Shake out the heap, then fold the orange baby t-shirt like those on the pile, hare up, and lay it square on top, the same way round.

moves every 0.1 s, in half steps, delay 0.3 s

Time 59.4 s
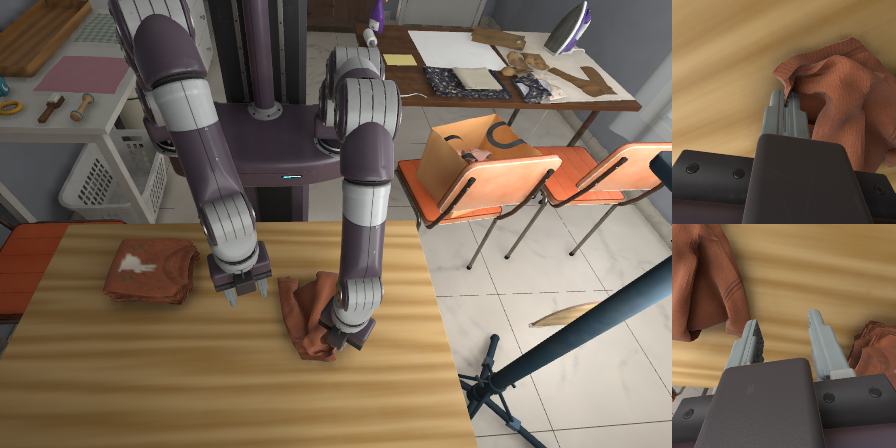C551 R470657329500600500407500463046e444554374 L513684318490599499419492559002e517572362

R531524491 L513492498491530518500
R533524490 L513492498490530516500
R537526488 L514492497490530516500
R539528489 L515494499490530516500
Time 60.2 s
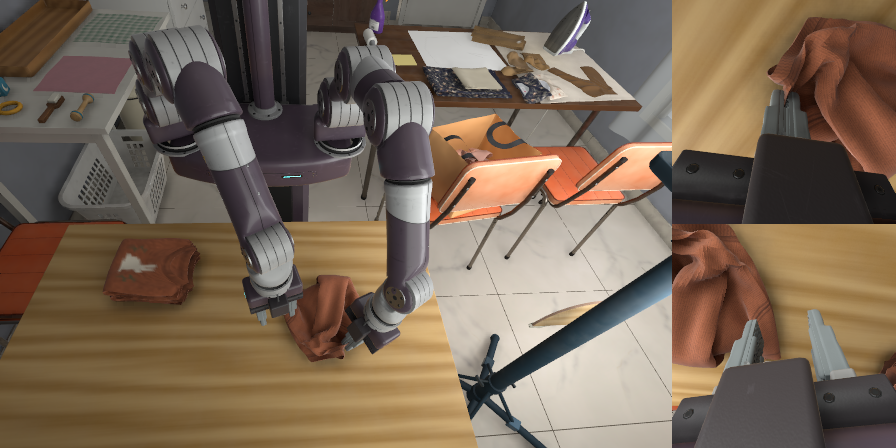C551 R484667324499600500407499463046e455567367 L519682317465594496452486587002e529575363

hold
hold
R499498503
hold
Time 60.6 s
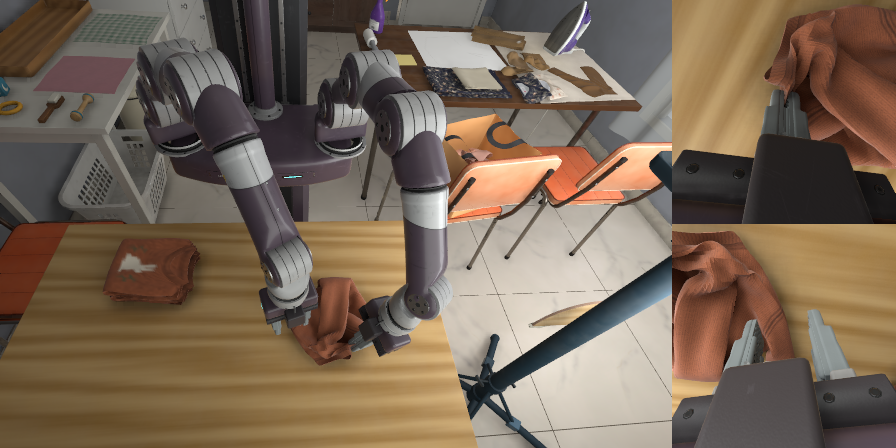C551 R488670322500600500407500463046e457570366 L521681316459591497462486591002e532577363

hold
R497496504
hold
hold
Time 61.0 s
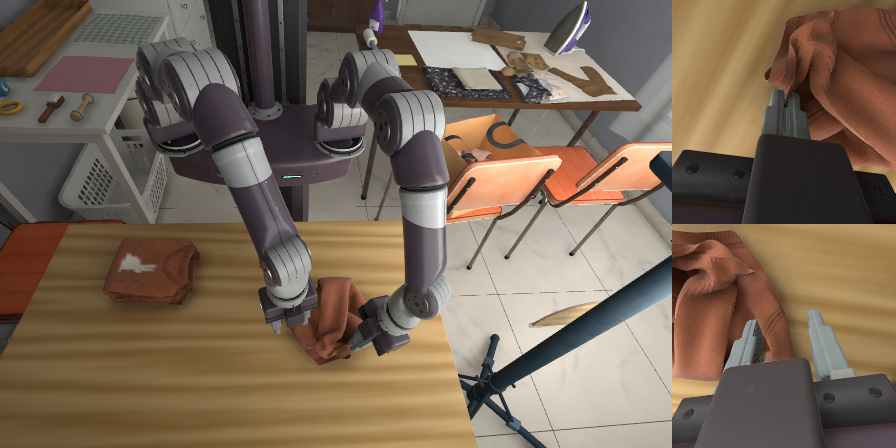C551 R488670322500600500407500463046e457570366 L521681316460591497462486591002e532577363

R498498501
hold
R504508498500498500497
R512526494500494500500
R520538490500490500500
